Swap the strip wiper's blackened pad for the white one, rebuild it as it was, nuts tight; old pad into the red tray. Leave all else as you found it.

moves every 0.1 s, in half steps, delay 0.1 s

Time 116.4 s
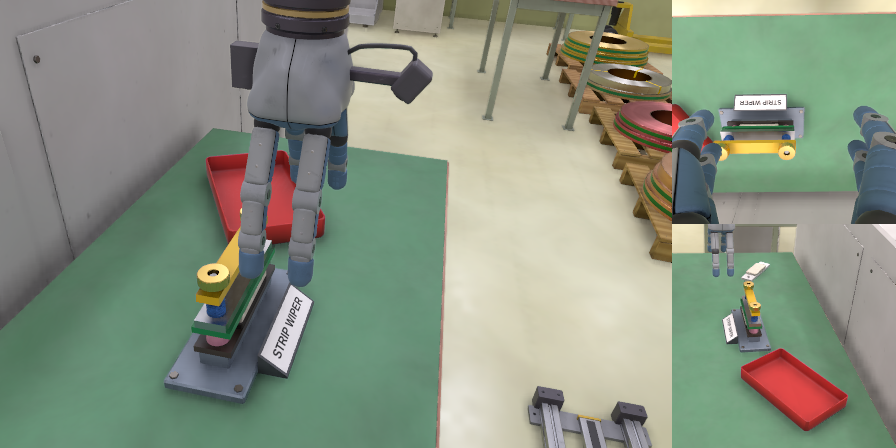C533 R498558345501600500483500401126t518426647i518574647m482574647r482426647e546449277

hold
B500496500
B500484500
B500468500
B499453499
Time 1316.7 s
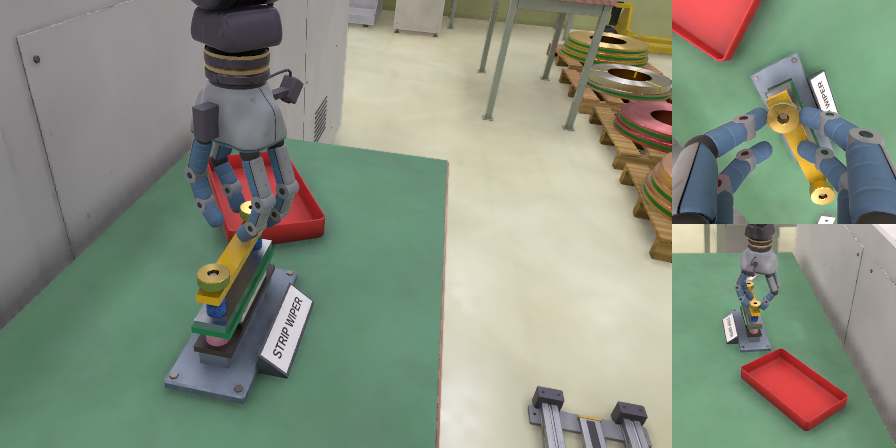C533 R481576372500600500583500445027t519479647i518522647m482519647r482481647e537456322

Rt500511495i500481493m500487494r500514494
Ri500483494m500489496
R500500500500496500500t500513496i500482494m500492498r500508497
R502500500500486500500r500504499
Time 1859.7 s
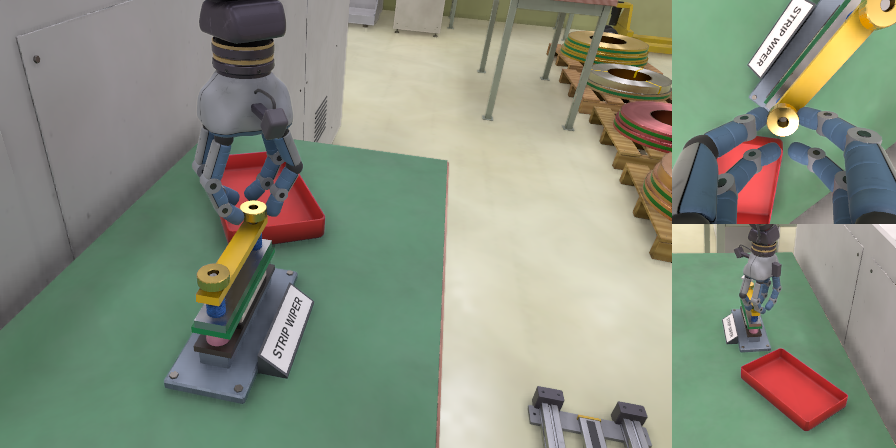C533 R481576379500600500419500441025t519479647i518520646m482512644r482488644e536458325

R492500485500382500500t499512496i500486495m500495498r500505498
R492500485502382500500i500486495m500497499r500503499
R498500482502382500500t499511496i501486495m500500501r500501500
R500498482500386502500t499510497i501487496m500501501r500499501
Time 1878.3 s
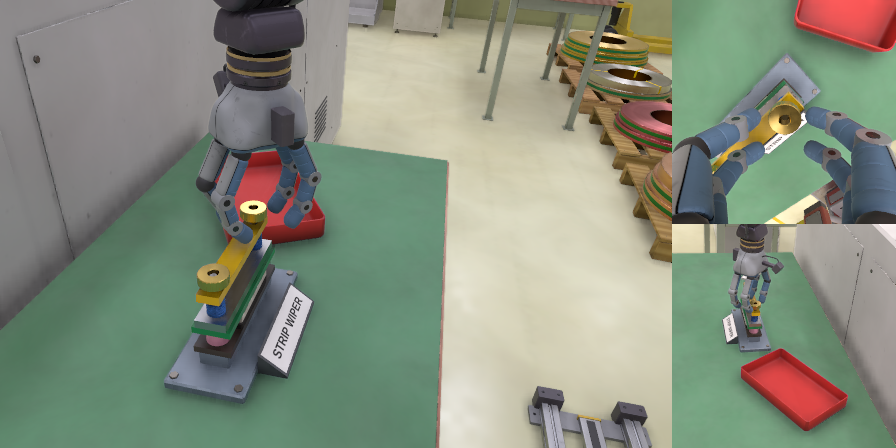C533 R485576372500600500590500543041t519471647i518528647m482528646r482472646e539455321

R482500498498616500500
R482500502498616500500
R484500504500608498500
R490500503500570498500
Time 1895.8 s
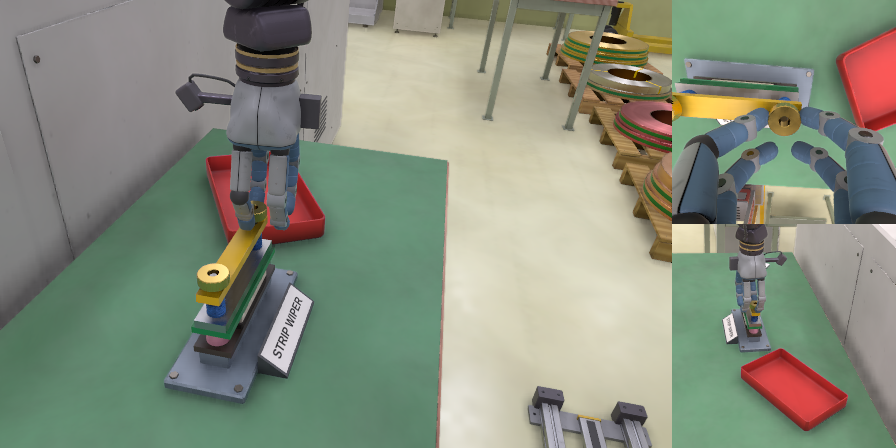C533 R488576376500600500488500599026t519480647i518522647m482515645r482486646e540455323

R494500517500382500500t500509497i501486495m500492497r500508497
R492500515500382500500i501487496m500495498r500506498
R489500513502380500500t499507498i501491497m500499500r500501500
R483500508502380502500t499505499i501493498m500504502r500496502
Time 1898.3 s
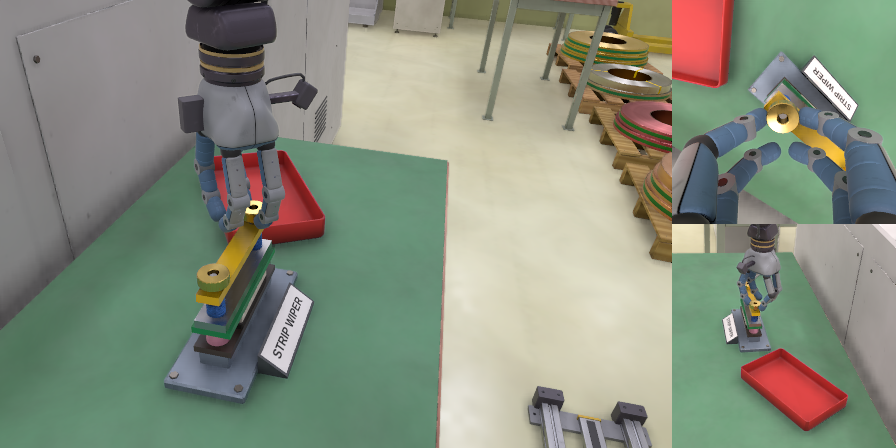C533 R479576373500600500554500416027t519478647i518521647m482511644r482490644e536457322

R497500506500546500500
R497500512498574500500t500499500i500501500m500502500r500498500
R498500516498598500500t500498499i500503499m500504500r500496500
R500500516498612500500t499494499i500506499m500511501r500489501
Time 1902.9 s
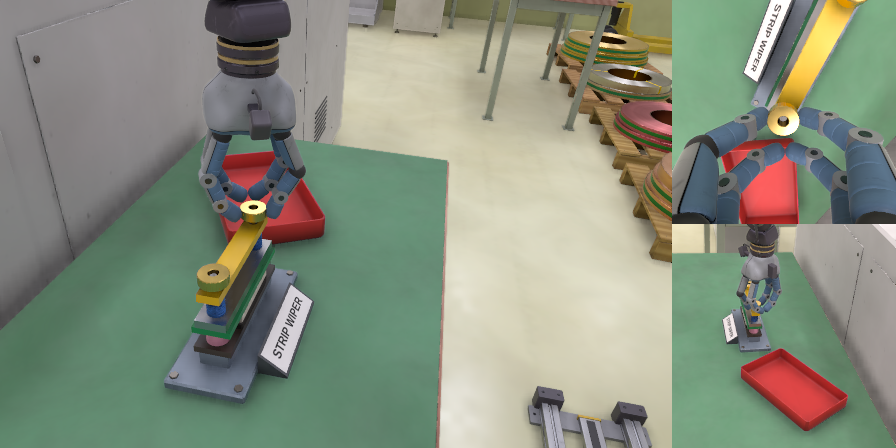C533 R481576379500600500413500451024t520480647i518520646m482509643r482492643e536458325

R486500487500380500500t499509497i501491497m500501500r500499500
R490500483500380500500t499508497i501492497m500501500r500499500
R492500483500380502500i502492497
R498500480502382502500i502492498
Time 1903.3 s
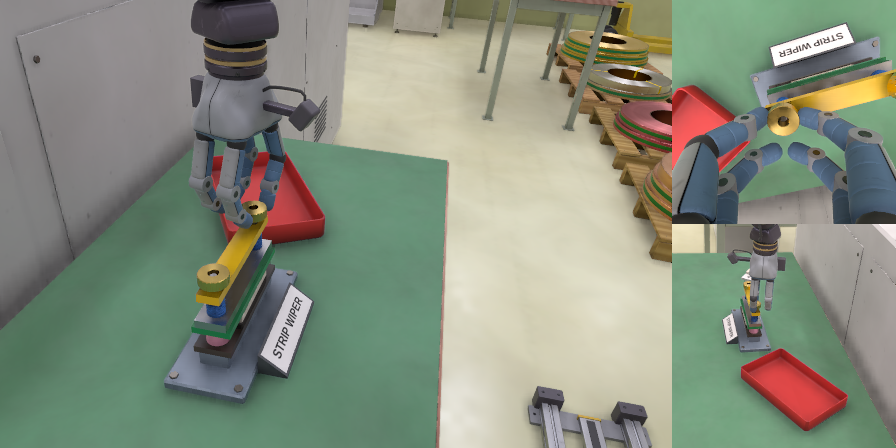C533 R479576377500600500477500403025t519480647i518520646m482511644r482490643e535458324

R500500482502386502500t499511496i502489497m500497499r500503499
R502500484500404500500t499513495i502485495m500494497r500506497
R505500489500428500500i502485494m500493497
R501500492500460500500i502485495m500496499r500504499
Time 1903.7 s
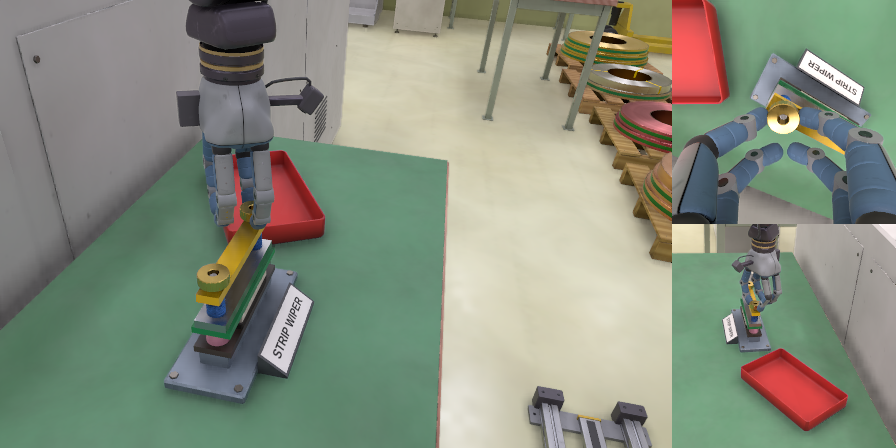C533 R479576374500600500548500412024t519480647i518520646m482508642r482493642e536457323

R502498496t499510497i502488496m500500501r500499501
Rt499511496i502487496m500499500r500501500
R502498500500500500500i502487496
R500500500i503488497m500500499r500501500
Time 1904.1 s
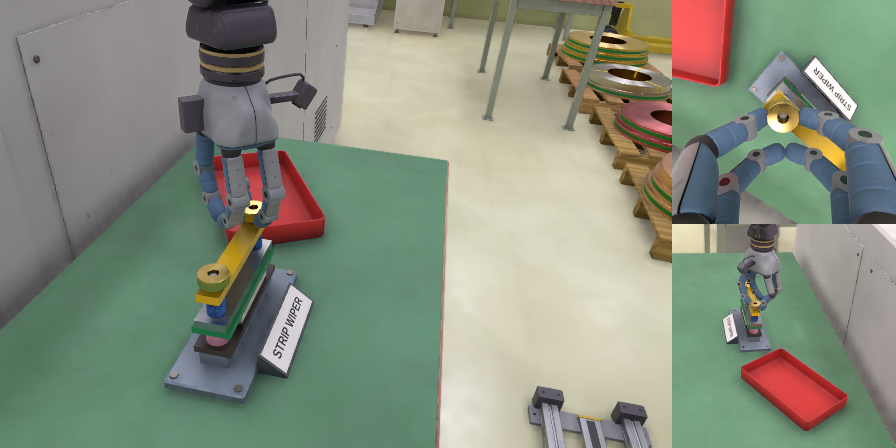C533 R480576373500600500558500419024t519480647i518520646m482508642r482493642e536457322

Rt500508498i502492498m500501500r500499500
R500500500500506500500t500503499i501497499m500500501r500499500
R500500502500514500500t500499500i500500499
R498500504500528500500i500501500m500501500
R497500506500546500500t500499500r500499500
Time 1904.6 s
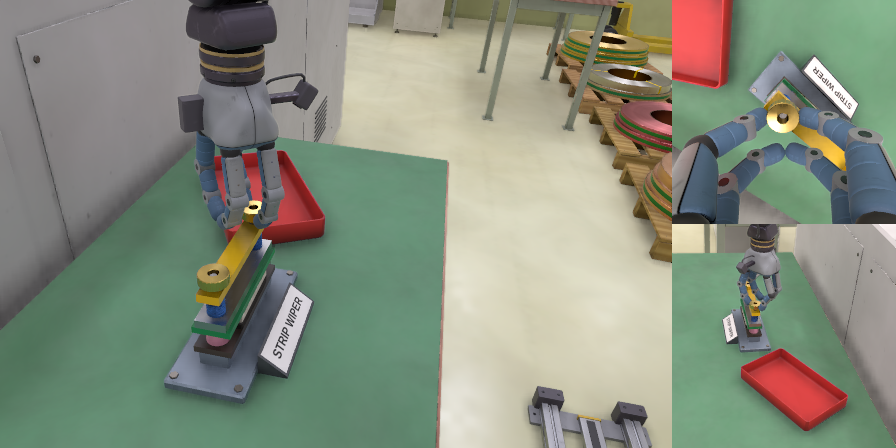C533 R479576373500600500553500415027t519478647i518521646m482508643r482493642e536457322

R497500510498574500500i500501500m500502500r500498500
R498500514498598500500t500497499i500503499m500503500r500496500
R500500516498612498500t500494499i500507500m500511502r500489502
R502500518500616498500t500493500m500515503r500484504
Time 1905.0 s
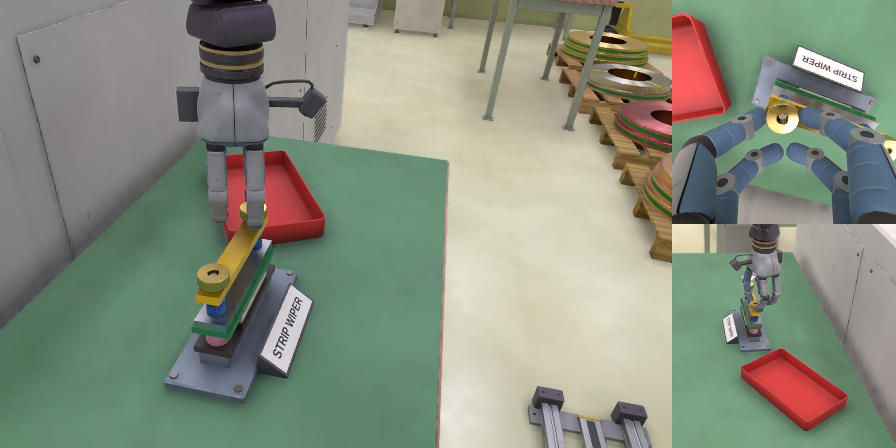C533 R479576376500600500500500400031t519476646i518523646m482511643r482490642e535458324

R506500517500616500500t500496501m500514503r500485504
R510500515500616500500t500500501i500501500m500510502
R514500513498616500500t500501500r500494501
R515502510498616500500
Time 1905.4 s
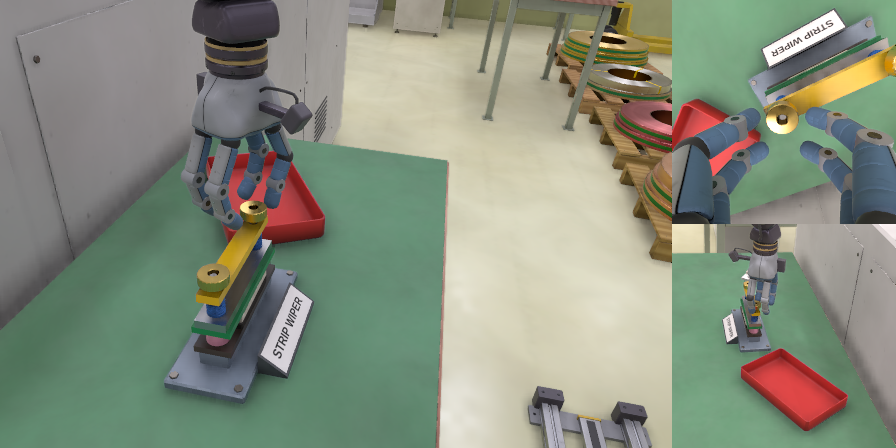C533 R480576379500600500427500431041t519471647i518528646m482526646r482475646e536458325

R517500506500616500500m500502500
R516500502500616500500
R516500500498616500500
R516500498498616500500
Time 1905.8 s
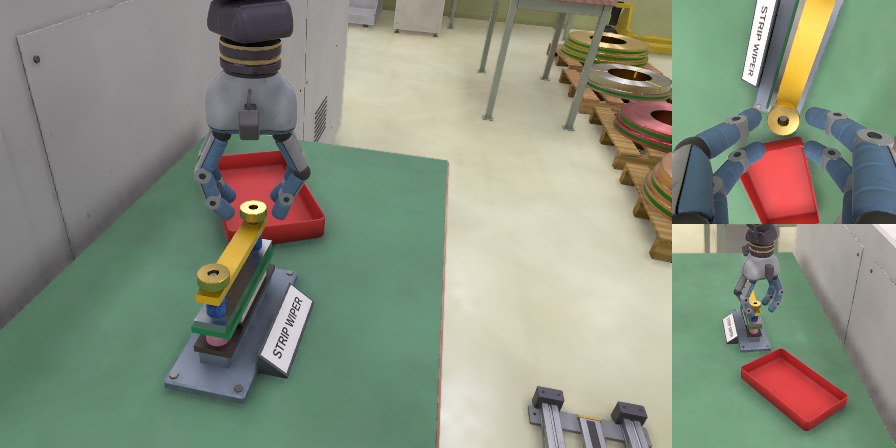C533 R483576380500600501400500496040t519472647i518528646m482528646r482473647e537458325

R515500494498616498500
R515500488500616498500
R513500486500616500500
R508500485500616500500
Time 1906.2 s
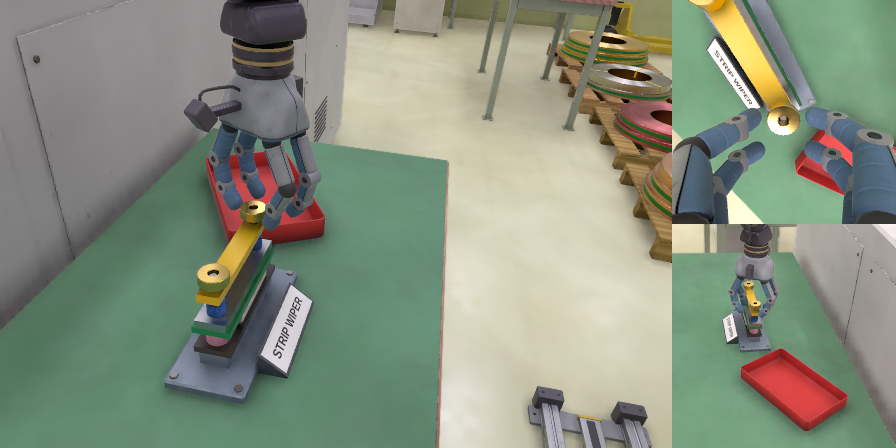C533 R487576379500600500436500577040t519472647i518528646m482528646r482472647e539456324

R506502483498616500500
R502500482498616500500
R500500482500616500500
R496500484500616500500
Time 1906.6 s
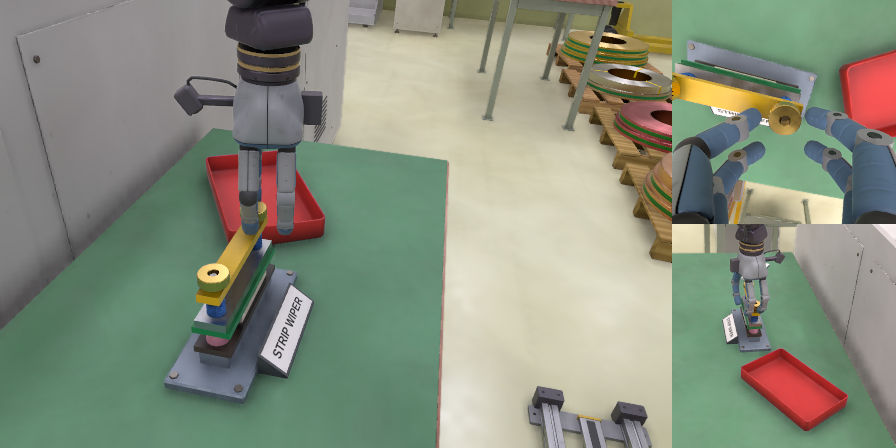C533 R488576375500600500511500599040t519472647i518528646m482528646r482472647e540455322

R492500485498616500500
R488500487498616500500
R484502488498616500500
R483500492500616500500
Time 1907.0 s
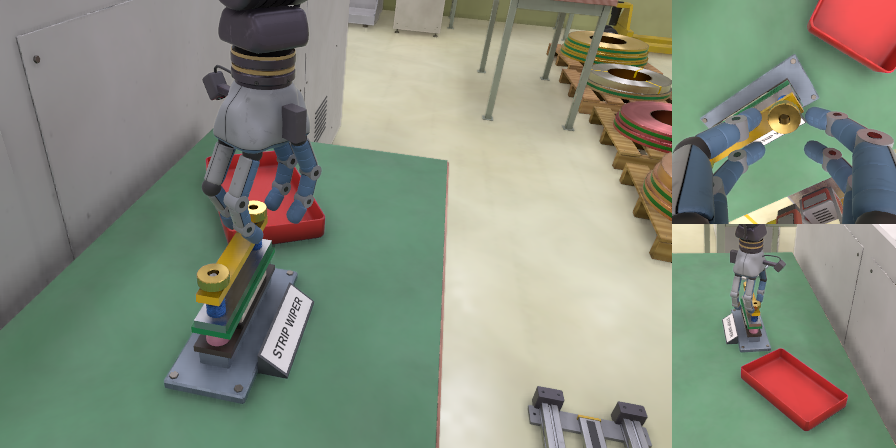C533 R486576372500600500580500560040t519472647i518528646m482528646r482472647e539455321

R483500496500616500500
R484500498498616498500
R482500502498616500500
R484500504498608500500
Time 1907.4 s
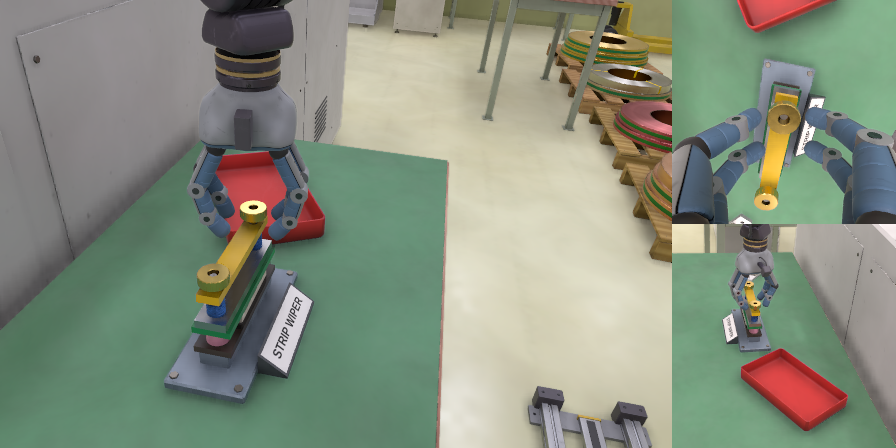C533 R483576371500600500600500493040t519472647i518528646m482528646r482472647e538455321

R490500503500570500500
R496500502500530500500
hold
hold
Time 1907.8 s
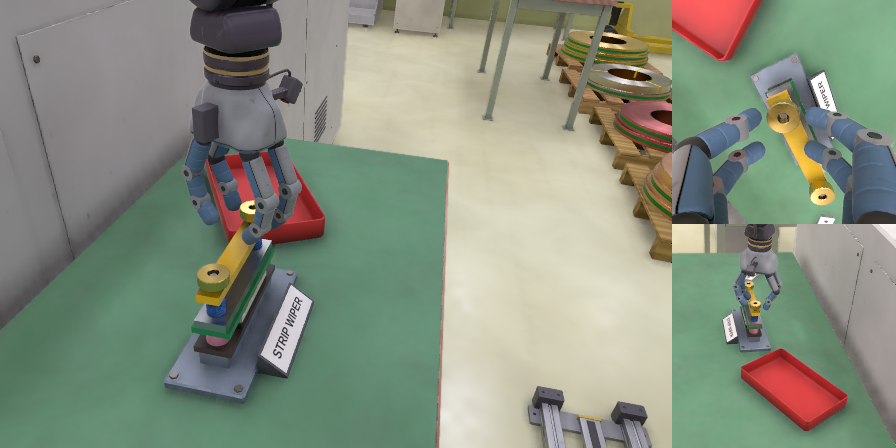C533 R481576372500600500583500444040t519472647i518528646m482528646r482472647e537456322

Rt500502500m500499500r500502500
Rt500505500i500496500m500495500r500505500
Rt500505500i500492500m500492500
Rt500505500i500491500m500496500r500505500
Rt500505500i500496500m500496500r500505500
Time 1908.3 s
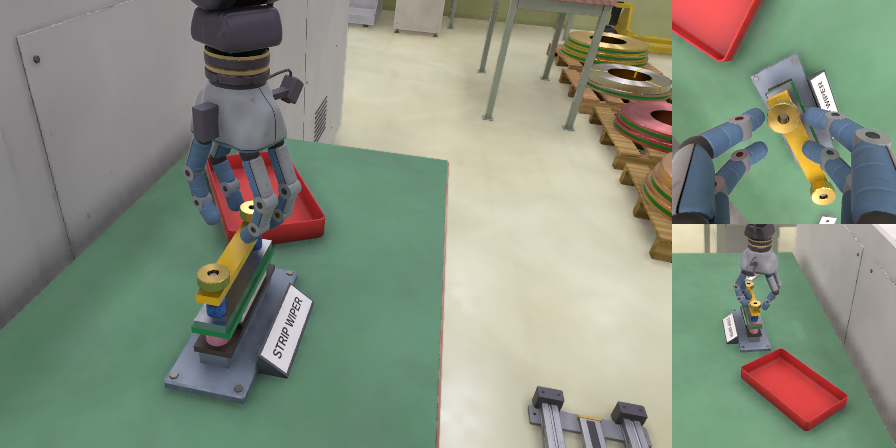C533 R481576372500600500583501444033t519476647i518525646m482524646r482476647e537456322

Rt500505500i500501500m500496500r500505500
Rt500504499i500495499m500495499r500505499
Rt500507497i500488496m500490497r500509496
R500502498500498500500t500510495i500482493m500486494r500514494
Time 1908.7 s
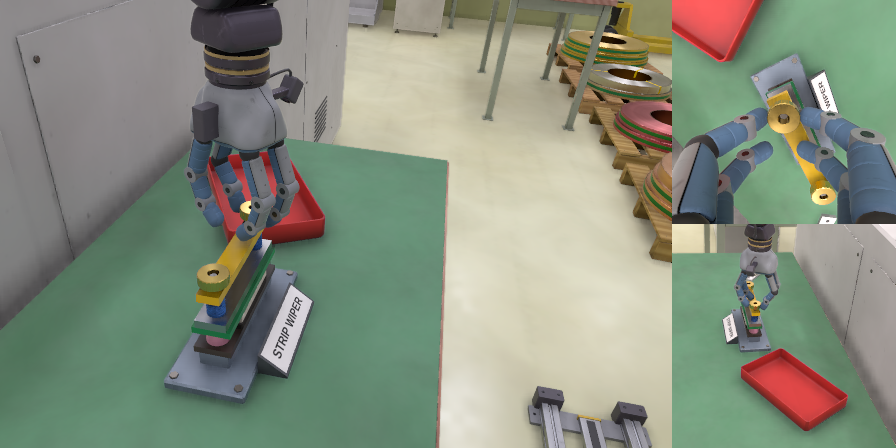C533 R481576372500600500583501445026t519479647i518522646m482519646r482482646e537456322

R502500498500490500500i500483494m500488495r500511495
R504500498500478500500t500512496i500482494m500491497r500508497
R506500497500460500500i500483495m500496500
R508498497500440500500r500503500
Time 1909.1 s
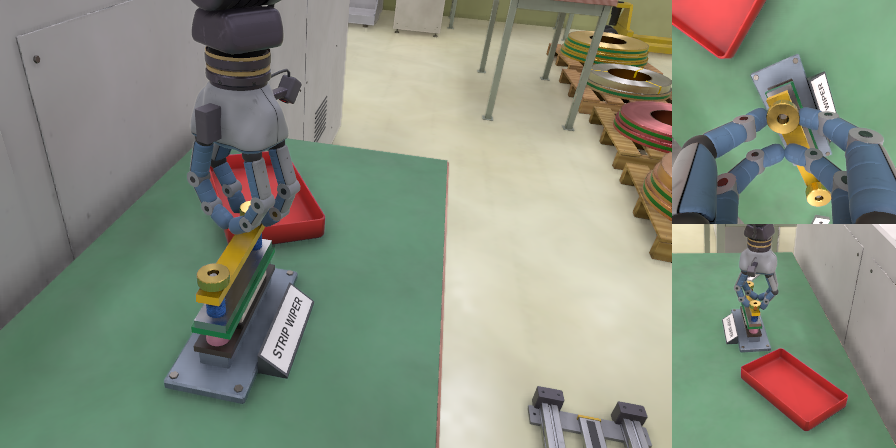C533 R481577372500600500589500454024t519480646i518519646m482507641r482493641e537456321

R512498499502414500500
R516500500502394500500
R518500502502382500500
R517500504500380500500t499510497i500485495m500499500r500501500
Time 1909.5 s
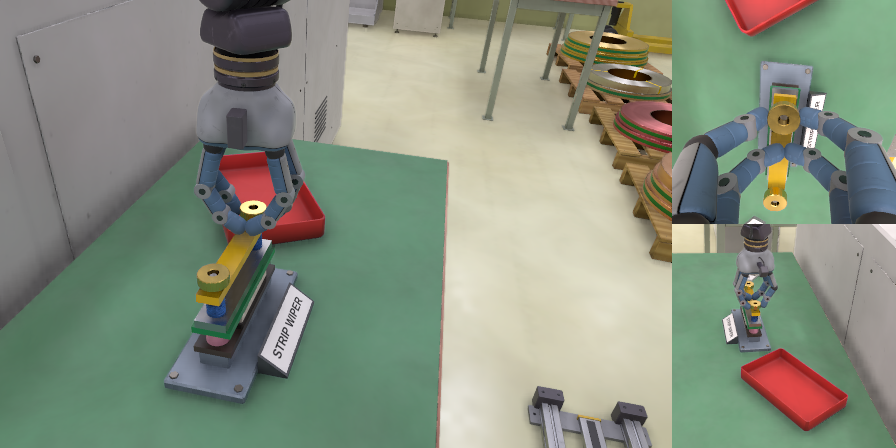C533 R484576371500600500599500514024t519480646i518520646m482507642r482493642e539455321

R515500508500380500500t499509497i500486495m500501500r500499500
R512500513500382500500t499508497i500487495m500502500r500498500
R510500515502382500500t499507498i501488496m500503501r500497501
R506500517502380502500t499506498i501489496m500503501r500497501
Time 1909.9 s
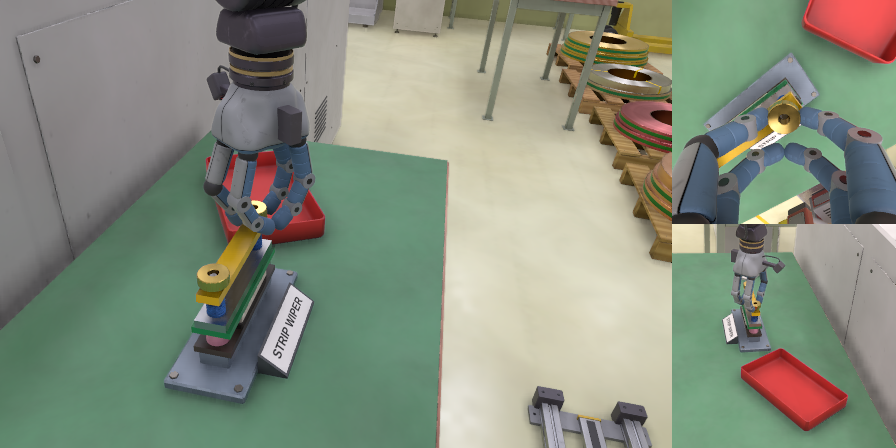C533 R487576373500600500557500582024t519480646i518521646m482508643r482492642e540455322

R506498515500380500500t499508497i501486495m500499500r500501500
R500500516500380500500t499509497i501485495m500498499
R498500516500382500500t499510497i501484495m500497499r500504499
R496500517502382500500i501484495
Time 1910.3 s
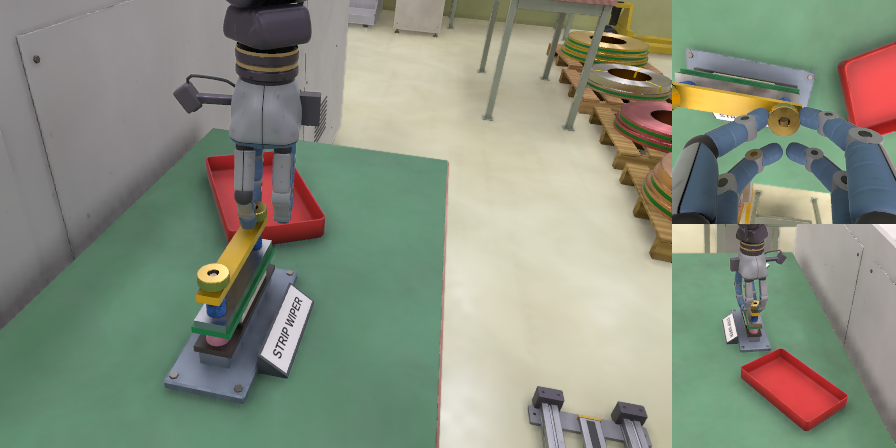C533 R488576377500600500477500597024t519480646i518521646m482508643r482492643e540456324

R491500513502380500500i501484495r500501499
R489500513502380500500t499509497i501487496m500501500r500499500
R485500508500380500500t500507498i501488496m500502501r500497501
R483500508500380500500t500506498i501489496m500503501r500496501
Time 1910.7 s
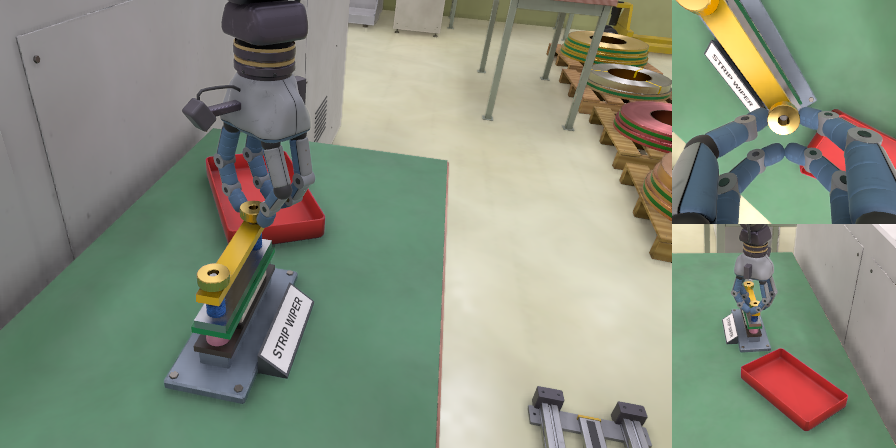C533 R485576379500600500413500550024t519480647i518520647m482508643r482492642e538457325

R482500504500380500500i501490497m500504501r500496501
R482500498502382500500t499506498i501491497r500497501
R484498498502382502500t499507498i501490497m500501500r500500501
R483500494502380502500t499509497i501488496m500498499r500502499
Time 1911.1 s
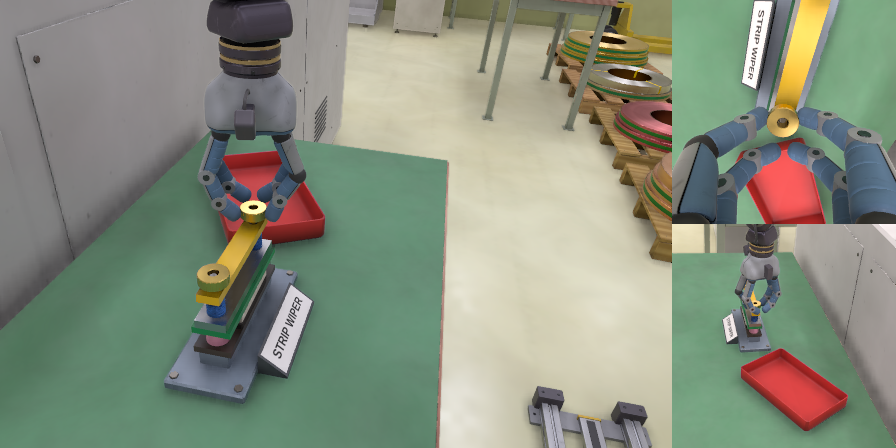C533 R482576380500600500405500470024t519479647i518520646m482511644r482488644e536458326

R485500490502380502500i501488496m500497499r500503499
R486500485502382500500t499508498i501489497m500499500r500501500
R492500483500382500500t499508497i501489496
R492500485500380500500t499509497i501489496m500499500r500501500
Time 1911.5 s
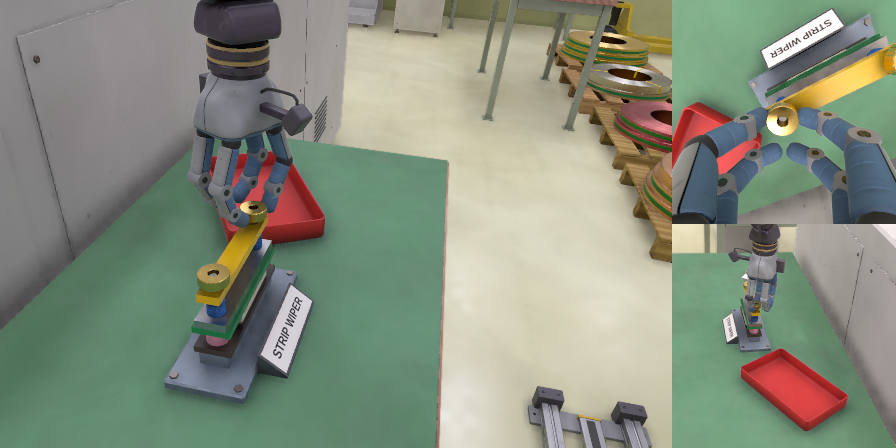C533 R479576378500600500458500409024t519479647i518519646m482510643r482490643e535458324

R500500482500380500500i501489497m500499500
R500500482502386502500i501488496
R502500486502404500500i501488496r500501499
R503500490500428500500i501489496
